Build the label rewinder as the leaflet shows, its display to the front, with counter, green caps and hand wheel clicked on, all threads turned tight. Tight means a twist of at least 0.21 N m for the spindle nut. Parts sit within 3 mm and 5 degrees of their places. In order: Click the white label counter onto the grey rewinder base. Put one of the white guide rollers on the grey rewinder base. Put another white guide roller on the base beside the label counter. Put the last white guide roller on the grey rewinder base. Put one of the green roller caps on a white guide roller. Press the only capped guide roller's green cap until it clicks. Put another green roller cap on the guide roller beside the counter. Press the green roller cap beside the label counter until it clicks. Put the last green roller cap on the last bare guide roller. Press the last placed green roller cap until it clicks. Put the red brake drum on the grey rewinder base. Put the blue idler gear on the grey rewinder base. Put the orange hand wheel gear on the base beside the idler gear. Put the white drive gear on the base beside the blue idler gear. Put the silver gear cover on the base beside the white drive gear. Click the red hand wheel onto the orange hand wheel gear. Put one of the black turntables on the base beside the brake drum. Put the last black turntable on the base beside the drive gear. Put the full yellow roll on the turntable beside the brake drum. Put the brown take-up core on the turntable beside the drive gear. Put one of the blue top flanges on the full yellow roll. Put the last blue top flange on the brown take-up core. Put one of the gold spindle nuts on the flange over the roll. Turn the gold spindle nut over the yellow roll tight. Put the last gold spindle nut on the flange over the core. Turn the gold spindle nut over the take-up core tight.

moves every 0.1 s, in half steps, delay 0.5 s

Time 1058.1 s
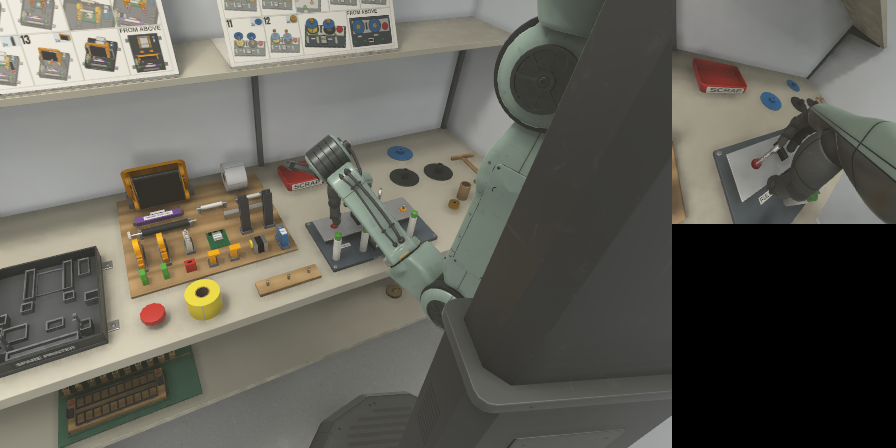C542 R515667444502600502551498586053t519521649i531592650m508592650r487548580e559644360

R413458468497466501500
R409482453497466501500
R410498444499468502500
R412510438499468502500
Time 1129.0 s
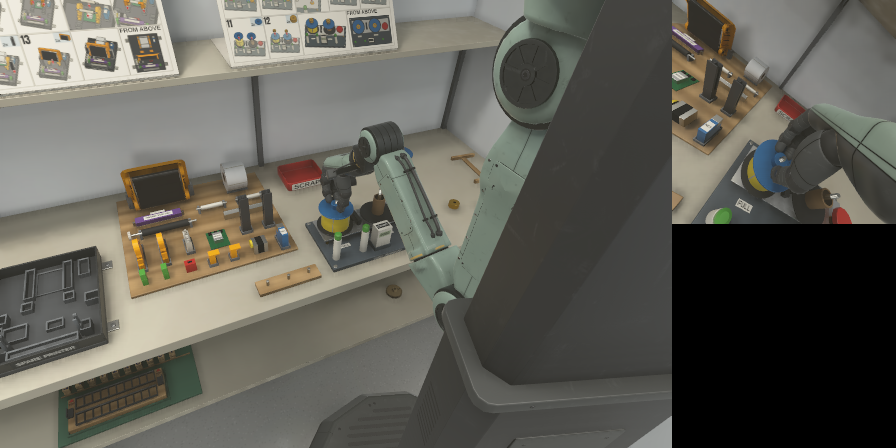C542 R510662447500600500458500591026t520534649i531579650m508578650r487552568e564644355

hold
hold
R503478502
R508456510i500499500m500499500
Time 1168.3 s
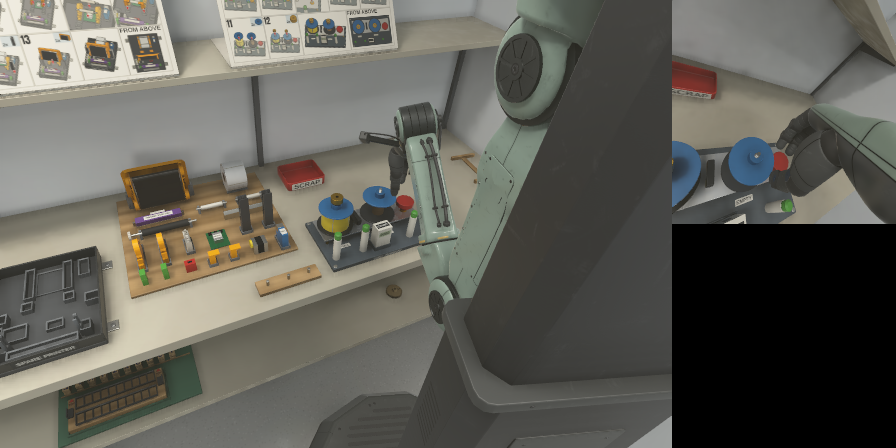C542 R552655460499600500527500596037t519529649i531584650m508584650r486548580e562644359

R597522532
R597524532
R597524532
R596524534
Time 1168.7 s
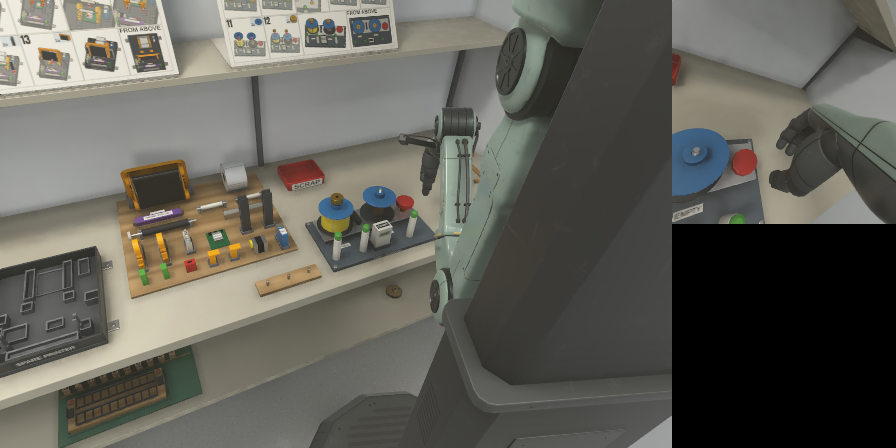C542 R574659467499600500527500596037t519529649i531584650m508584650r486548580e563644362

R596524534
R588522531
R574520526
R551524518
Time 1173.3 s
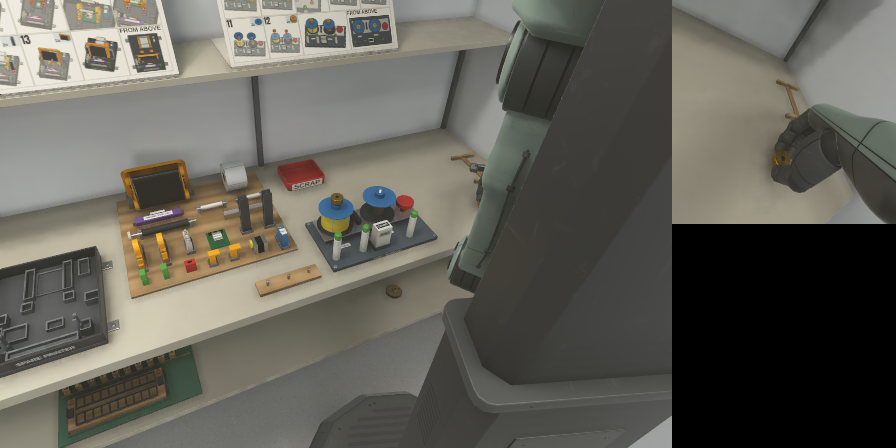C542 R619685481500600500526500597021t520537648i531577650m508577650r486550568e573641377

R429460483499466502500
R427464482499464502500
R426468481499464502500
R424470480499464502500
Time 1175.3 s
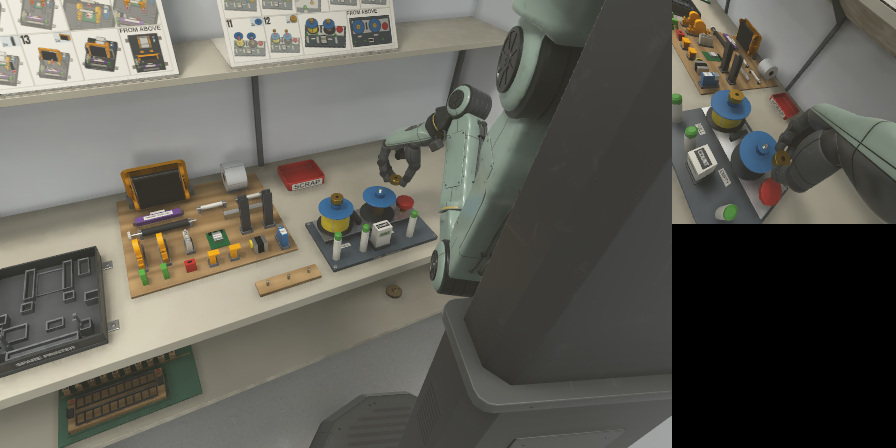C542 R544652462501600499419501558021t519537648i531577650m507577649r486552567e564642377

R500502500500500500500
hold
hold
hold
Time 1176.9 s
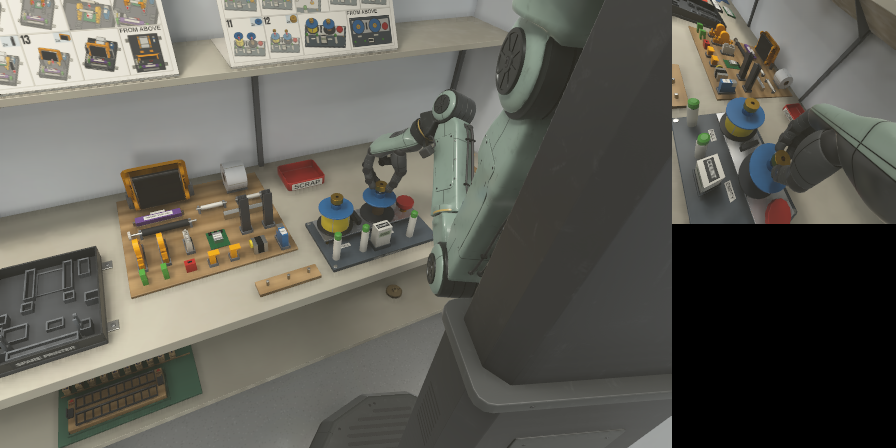C542 R539657460500600499414500551021t519537649i531577650m507576649r486552567e563642375

R502502501
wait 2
R500502500500518500500
R500500500500534500500t501526491
R500500500500538500500
R500502500500538500500
R500502500500540500500
R500500500500540500500
R500500500501538498500
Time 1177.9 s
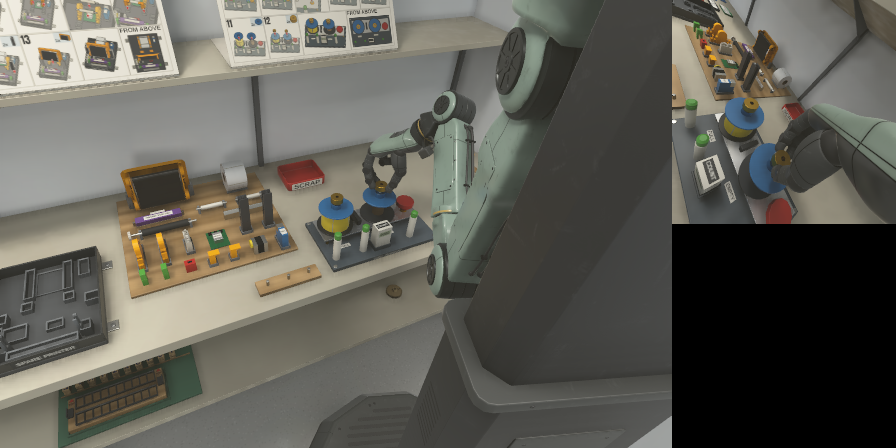C542 R539657460499600499419500559021t519537649i531577650m507576649r486552567e563643372

R500500500501536498500
R502500501500522500500
hold
hold
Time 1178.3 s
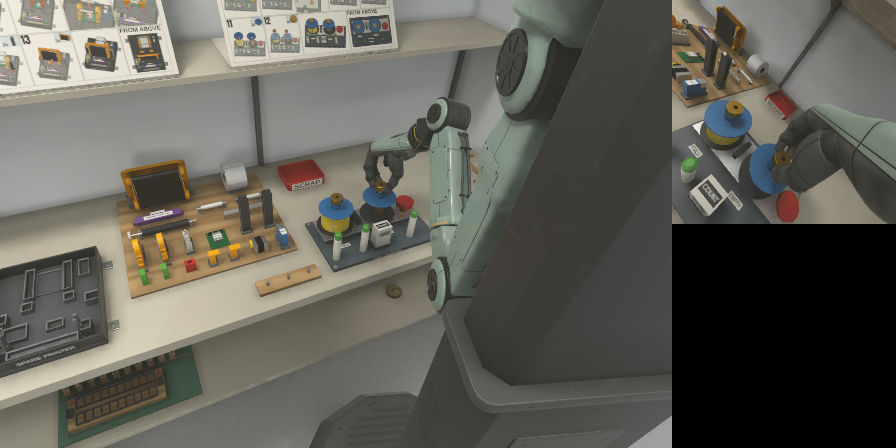C542 R538657460499600499440500580021t519537648i531577650m507576649r486552567e562643365

Rt501520494i498489497m500491497
Rt500507498i499496499m500497499
Rt500499500i500501500m500501500
hold
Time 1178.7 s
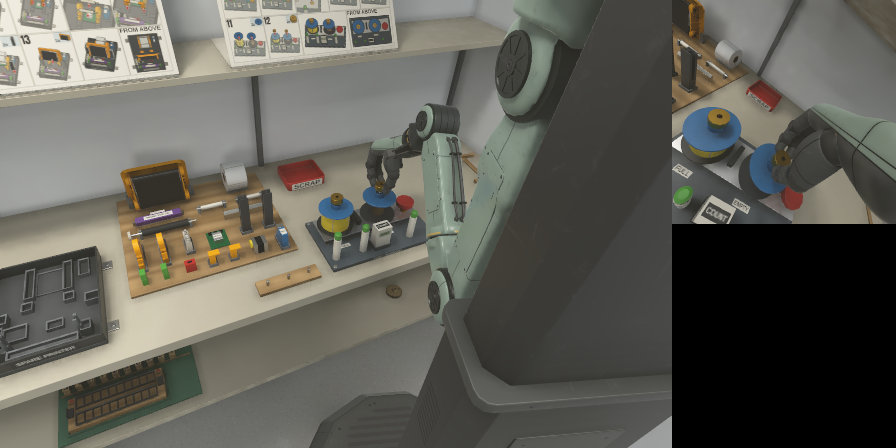C542 R538657460499600500458500591021t519537649i531577650m507576649r486552567e562644361

Ri500501500m500501500
R500502500t500500499m500501500
Rt500498500i500502500m500503500
Rt500492500i499507500m500507500r500498503
Rt500490500i499510499m500508500r500497507
Rt501493500i500506500m501505500r500497508
Rt501498500i500501500r500498507
Rr500500505
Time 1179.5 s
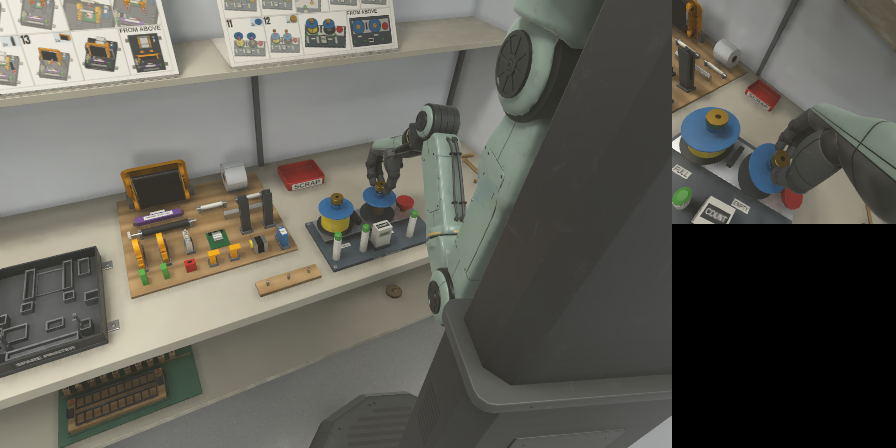C542 R538657460499600500458500591027t519534648i531580650m507579650r486552567e562644361

Rr500500504
hold
hold
R496502509
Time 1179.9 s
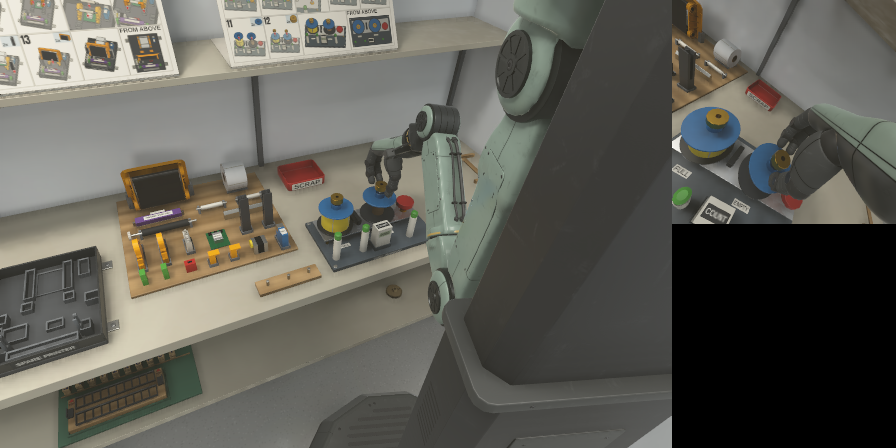C542 R538657460499600500458500591043t519525649i531588650m508586650r486549575e562644361

R489502517
R472502517500498500500
R458500515500496500500
R463500526500494500500
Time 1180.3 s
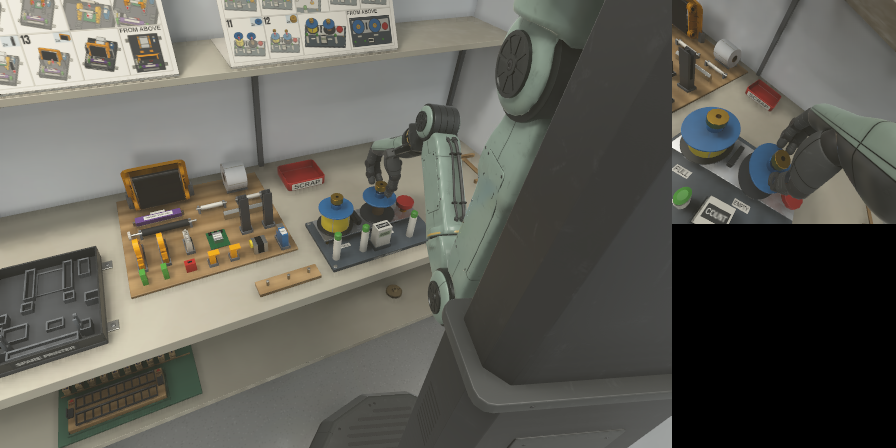C542 R538657460499600500458500591042t520526649i531587650m508586650r486548580e562644361

R476500539500494500500t501508499
R500500543500494500500t498510499
R522500539502494501500t495510499
R541500521502494501500t491506499
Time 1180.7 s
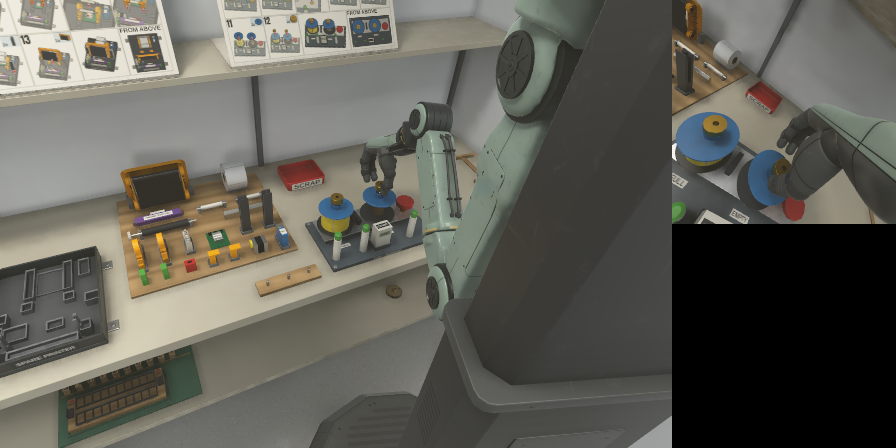C542 R534658463500600499457500590048t518520649i531587650m508586650r486548580e561643364

R548502497500494500500t489499500
R538504473500494500500t491493501
R518504456500492500500t495490501
R492504456500492500500t500489502
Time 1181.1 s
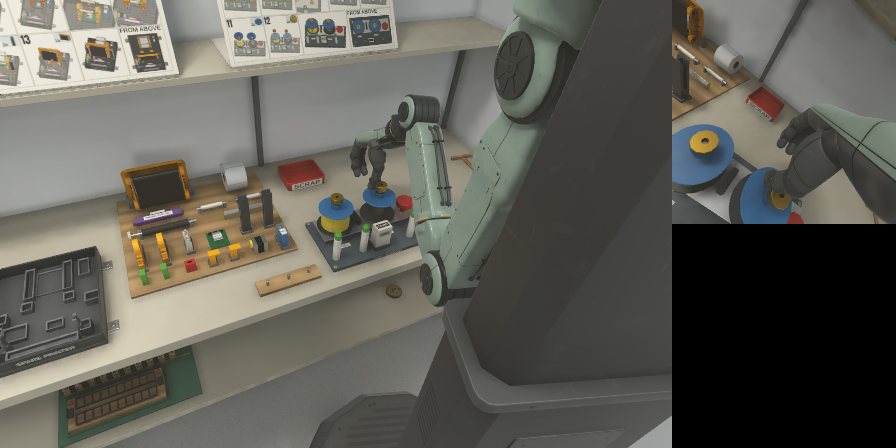C542 R531658471500600499453501588036t527531648i531587650m508586650r486548580e560642373

R471502464500494500500t504490502
R458502484500494500500t509494501
R453502505500494500500t512501501
R465502527500494500500t511507500
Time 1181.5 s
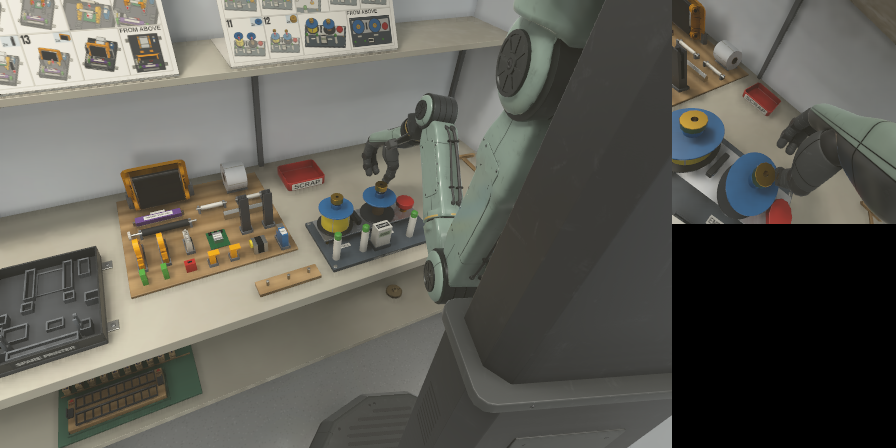C542 R538658468499600499448500586035t513533647i531587650m508586650r486548580e562643370

R486500541500494500500t506513499
R512500542500494500500t500514499
R532500531502494501500t494513499
R545502509502494501500t491505500
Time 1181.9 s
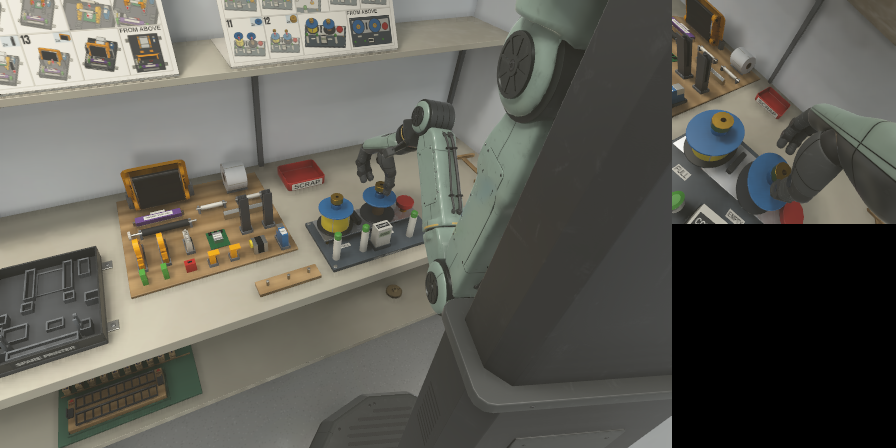C542 R531658464500600500444500583054t517513649i531587650m508586650r486548580e561643368

R547504484500494500500t489497500
R532504464500492500500t490490502
R508506452500492500500t494484503
R482506456498494499500t499482503
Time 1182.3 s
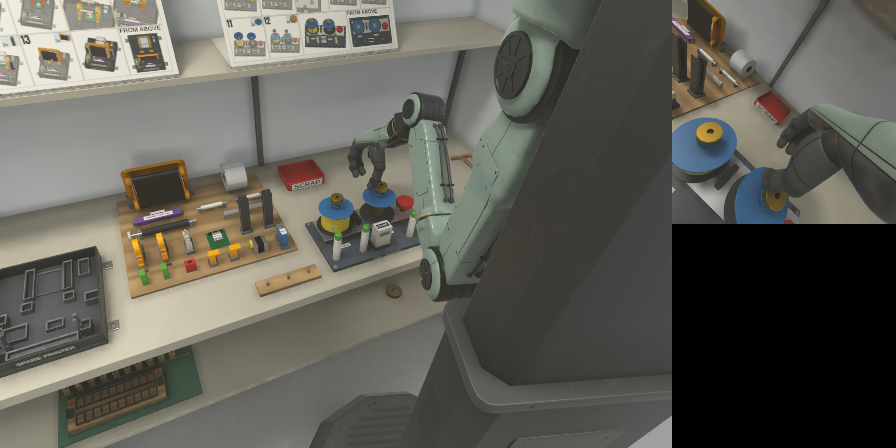C542 R530658470500600499442500581038t531530648i531587650m508586650r486548580e560642374

R459502467497494501500t506487502
R452502492499494502500t510495501
R457502517500494500500t511503501
R478500536500494500500t507509500
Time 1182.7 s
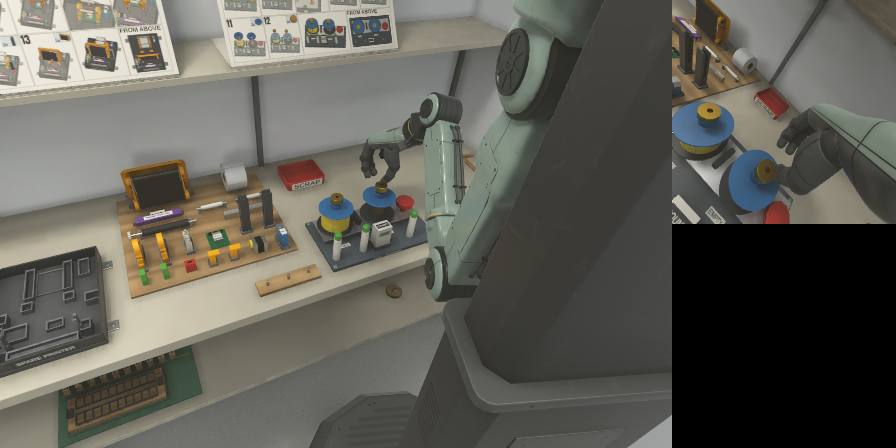C542 R538658466500600500437500578034t511533647i531587650m508586650r486548580e562643371

R500500543502494501500t502513499
R523500537502494501500t496514499
R540500523502494501500t492513499
R548500501501492498500t485506499
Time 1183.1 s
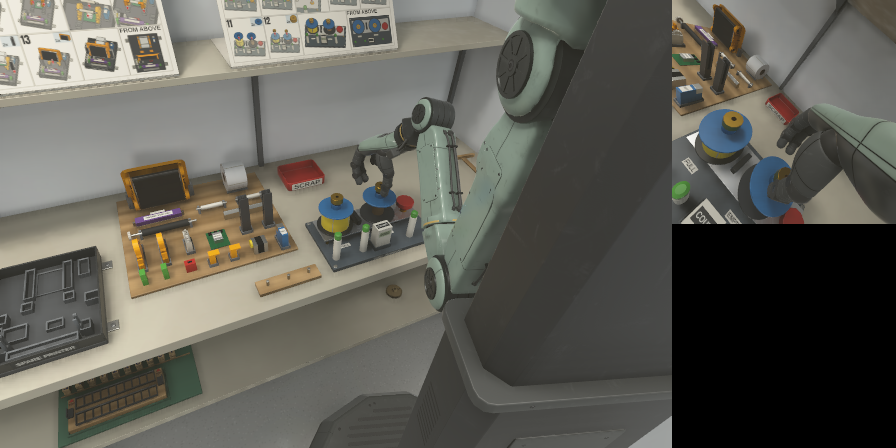C542 R529658464500600499434501575055t520512649i531587650m508586650r486548580e561643370

R543506476500492500500t486495501
R521506459500492500500t488487502
R496506449498492499500t495482503
R472504459498494499500t502483503
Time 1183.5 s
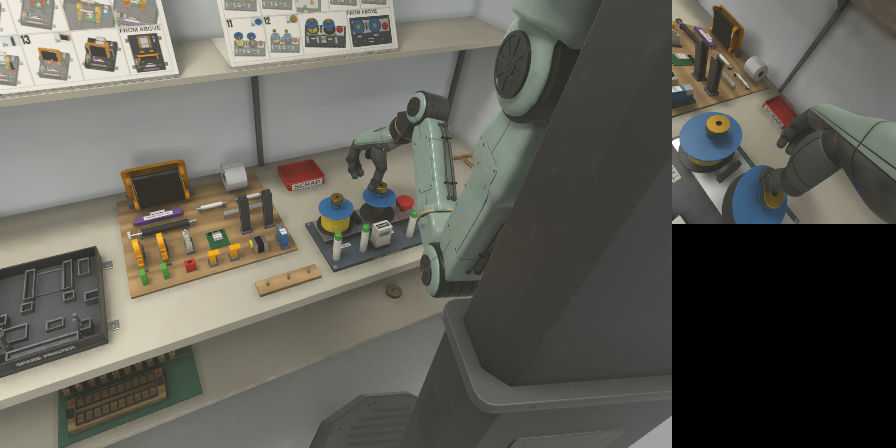C542 R530658470499600499432500573037t534531648i531587650m508586650r486548580e561642376

R456502480500494500500t509490502
R455502506500494500500t512499502
R465502527499494502500t512508501
R485502540501494503500t507515500
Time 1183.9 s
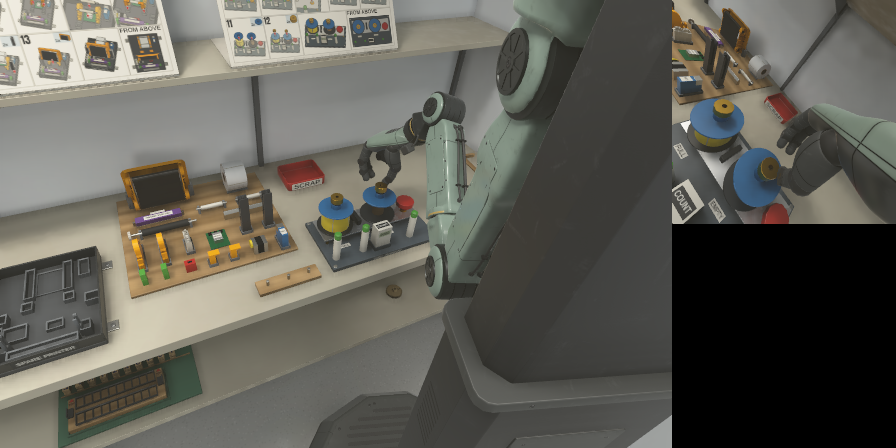C542 R536658465500600500427500569038t507530647i531587650m508586650r486548580e562643372

R507500543502494501500t500520499
R530500530502492501500t494517498
R545500516502492501500t486516498
R546502493501492498500t482504500
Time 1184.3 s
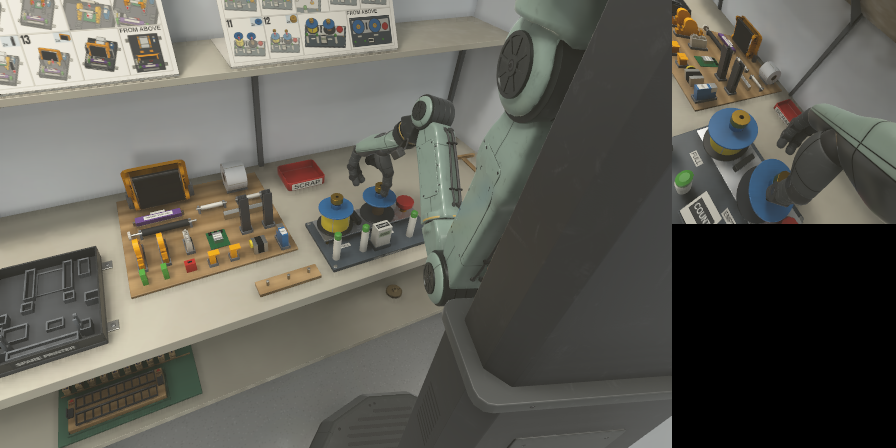C542 R529659464500600499424501566059t523508650i531587650m508586650r486548580e561642374

R537506470500492500500t485492502
R512506455500492500500t490484503
R485506451498492499500t498479504
R463506465498492499500t505480504
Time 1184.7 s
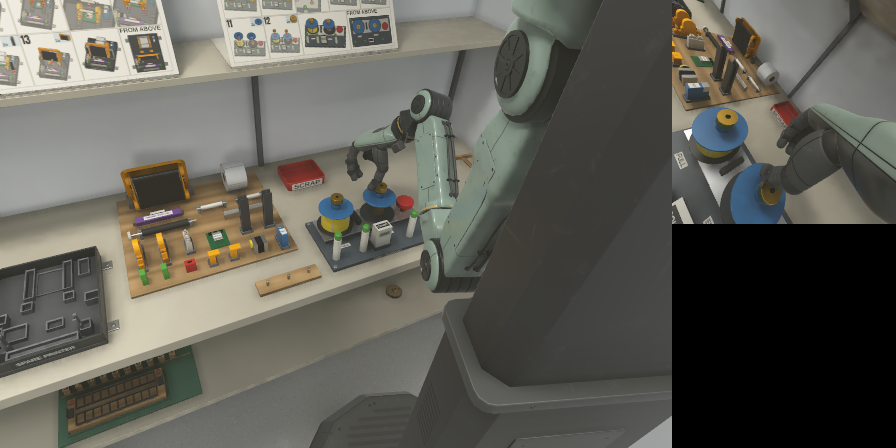C542 R531658469499600500422500563028t531540646i531587650m508586650r486548580e561641379

R452504485499494502500t512491503
R458502512499494502500t517503502
R470502533500494500500t517514501
R492502540500494500500t512524500
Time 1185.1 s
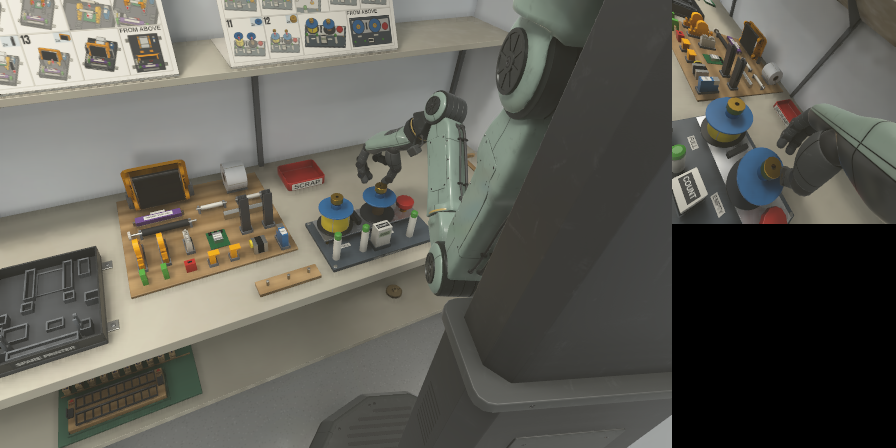C542 R535658463500600500419500558039t503529646i531587650m508586650r486548580e562642374

R514502541501494503500t502530499
R531500529t496533499
R540500513t489535498
R532500495t483532497
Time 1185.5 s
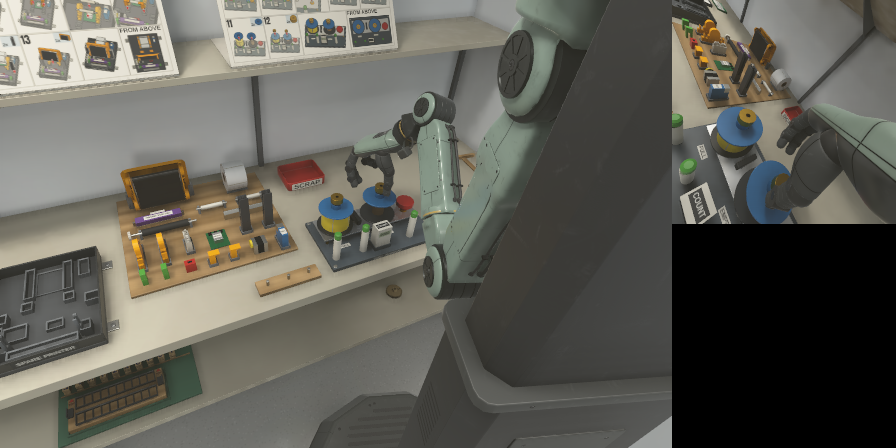C542 R528659464501600499416501554066t524501649i531587650m508586650r486548580e561642377

R520500482503496499500t479526497
R499500477t478520497
R479498481t479514497
R463498497t480511497
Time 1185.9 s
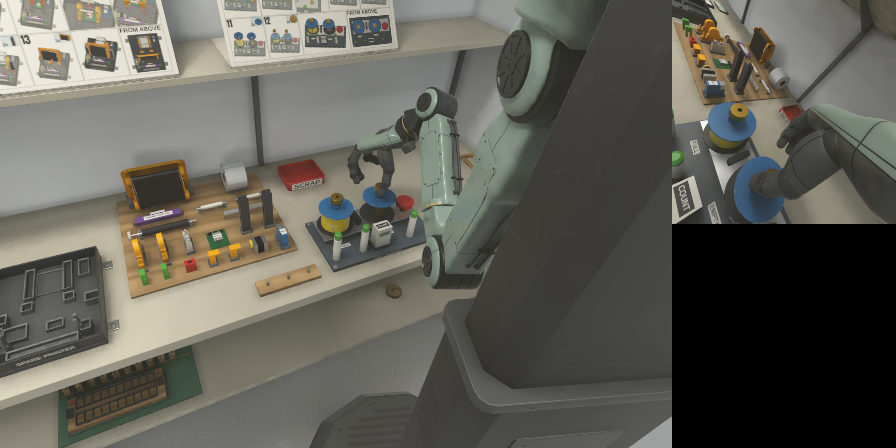C542 R533659466500600499415501553049t545518648i531587650m508586650r486548580e562641379

R458500515t479511496
R469500535t480508496
R491500545t485498498
R515500539t504487503
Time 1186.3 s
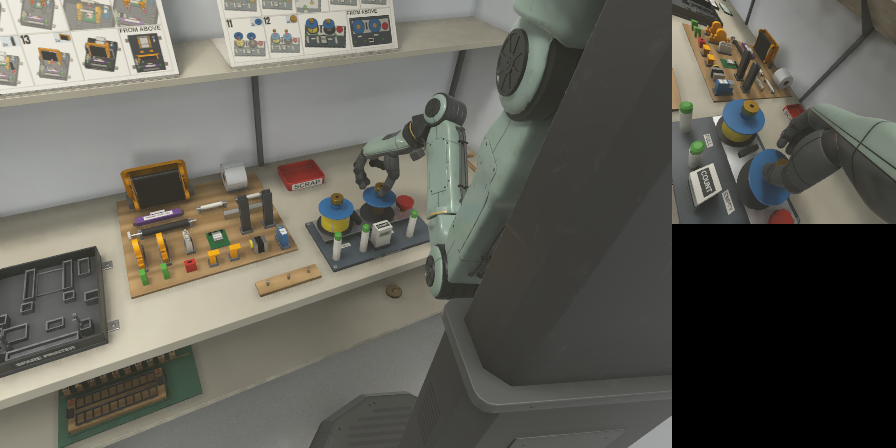C542 R533659460500600500415500552034t528533648i531587650m508586650r486548580e562642374

R531500526t511484505
R538500504t511487504
R539500485t507493502
R532500464t506492501
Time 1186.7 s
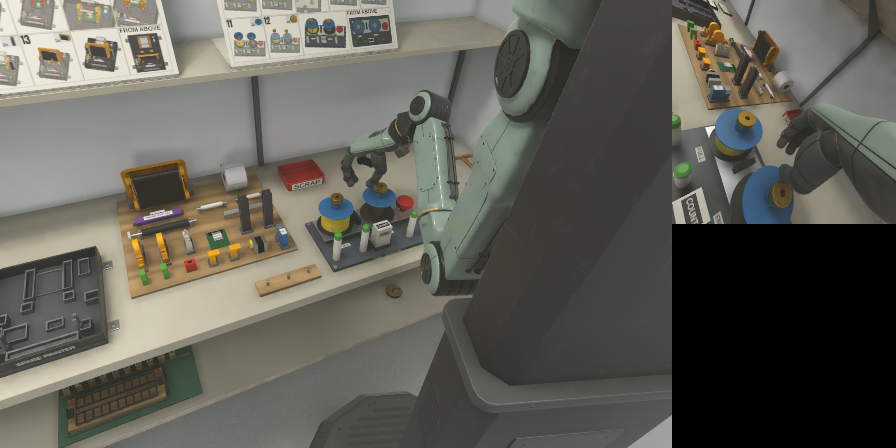C542 R527659466500600499415501552025t507543644i531587650m508586650r486548580e561641379

R523502448t507489502
R513500456t510491501
R507496478
Rt499501500
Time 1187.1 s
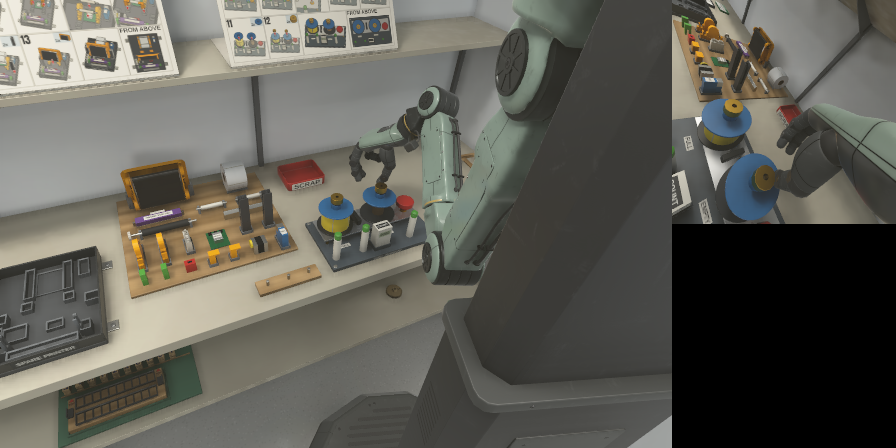C542 R534659468500600500414500552034t515534647i531587650m508586650r486548580e562641381

R502500501t497503500
hold
Rt499502500
hold
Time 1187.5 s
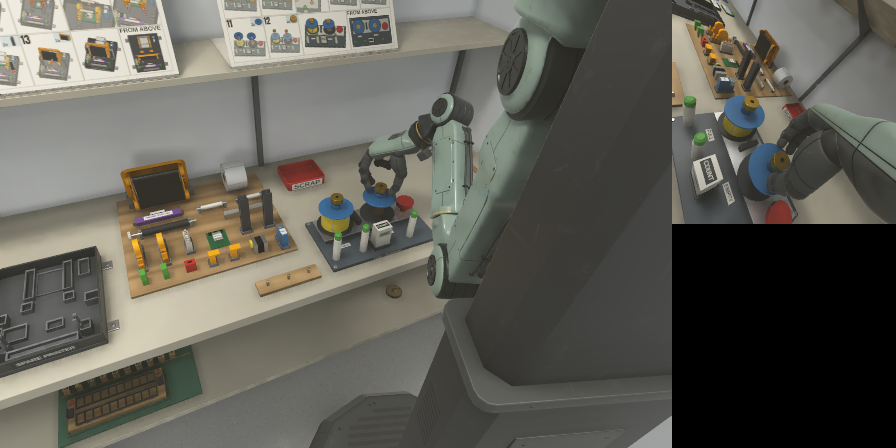C542 R538658460500600500414500552045t523522649i531587650m508586650r486548580e563642374

hold
Rt499503500i500497500m500497500
Rt499505500i500496500m500495500
Rt500505500i500496500m500495500
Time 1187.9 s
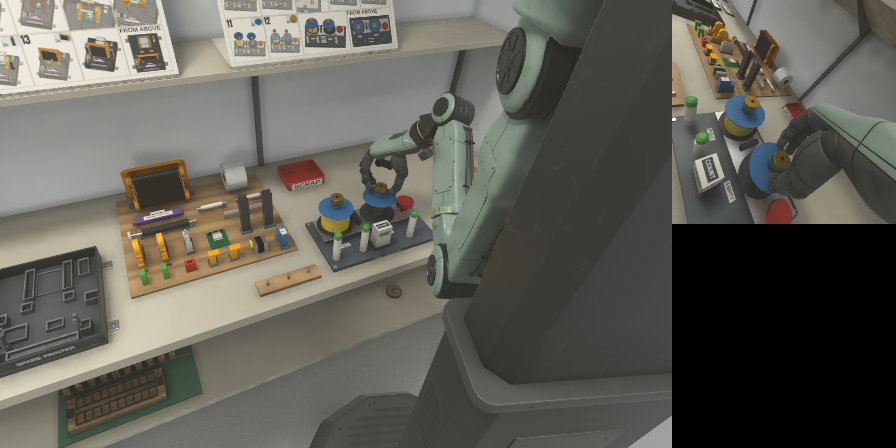C542 R538658461500600500415500552043t520525649i531587650m508586650r486548580e563642374

Rt500505500i500496500m500495500
Rt500504500i500496500m500495500
Rt500504500i500496500m500495500
Rt500504500i500496500m500495500
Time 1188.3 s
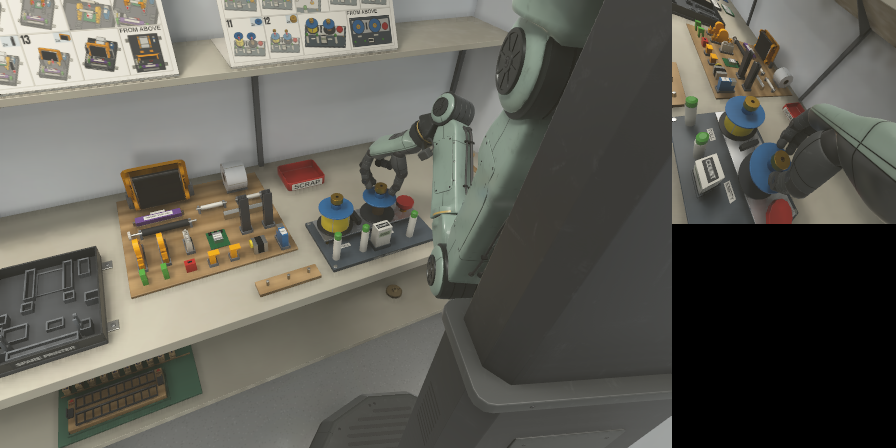C542 R538658461500600500415500552037t519528649i531584650m508584650r486548580e563642374

Rt500499500i500495500m500499500
Rt500507498i500497499m500497498
Rt502521494i499491497m499490496r500500497
Rt503528491i498489496m499487495r500500496
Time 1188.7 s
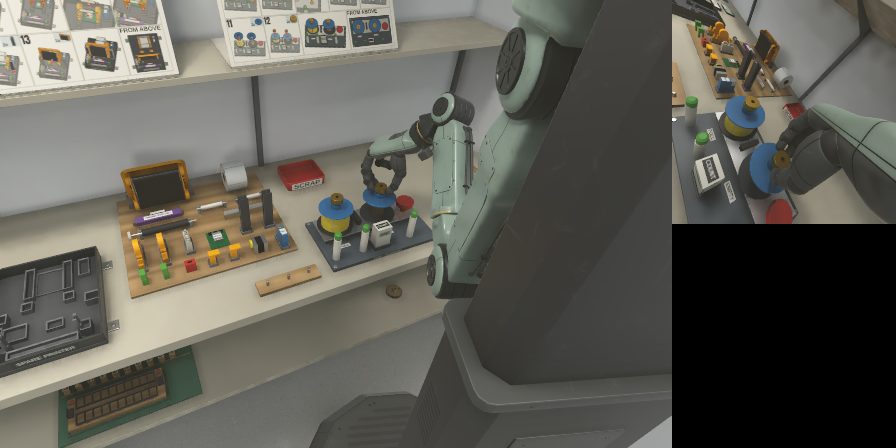C542 R538658461500600500415500552026t520533649i531579650m508578650r486548580e563642374

hold
Ri498488496r500500497
Rr500500497
Rr500500497
Rr500501497
Rr500501497
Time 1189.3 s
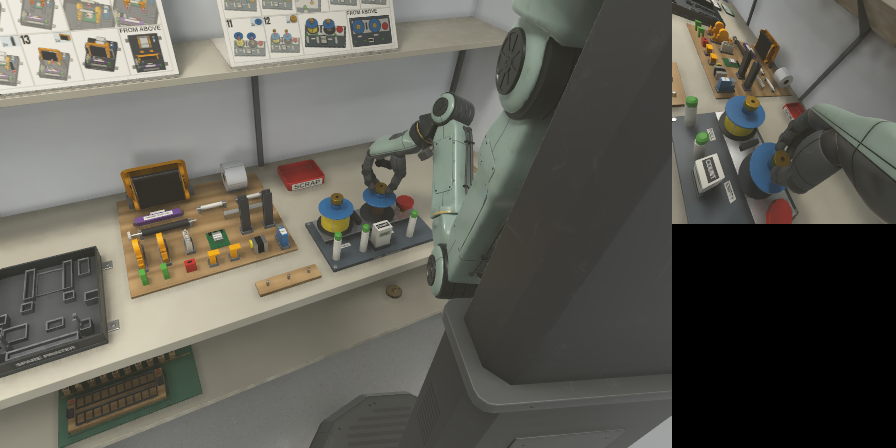C542 R538658461500600500415500552022t520535648i531577650m508575649r486548577e563642374

hold
R498500499500502500500r500501497
R500500500500514500500
R500498500500526500500
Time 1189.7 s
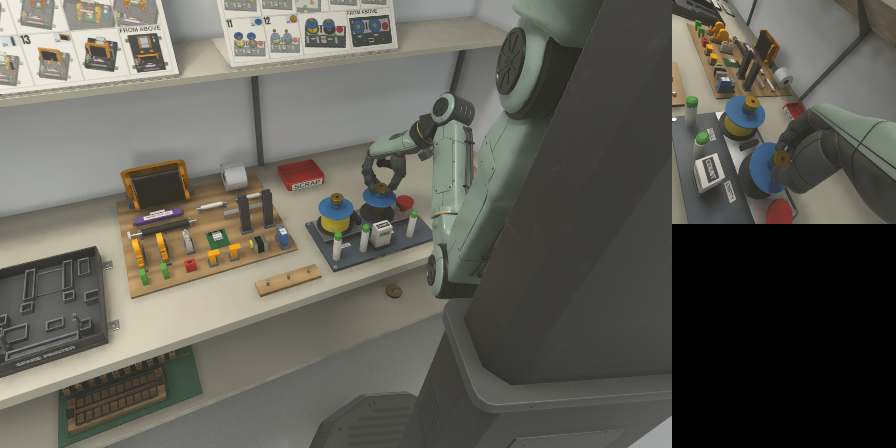C542 R538658461500600500414500552021t519536648i531577649m508575649r486548573e563642374

R500498500500530500500t504528490i498487496m499488495r500502499
R499500502500534500500t506531489i498485496m499485494
R499500502500548500500t507534487i497484495m499484493r500501499
R500498500501560498500t509536485i497484494m500483492
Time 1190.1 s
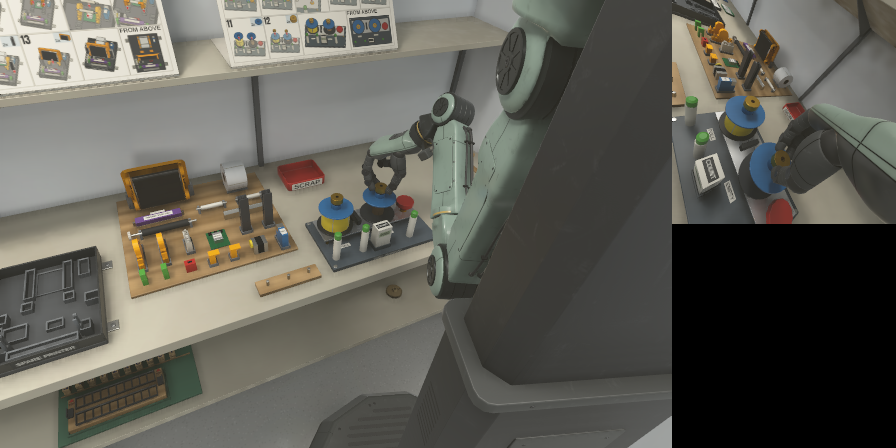C542 R538658461500600500416500554021t519536648i531577649m508575649r486550569e563643373

R500498500501566498500t511536485
R500498500500566500500t514536486i497485495m499482492
R500498500502558501500
R500498500501546498500t519535486i496484494
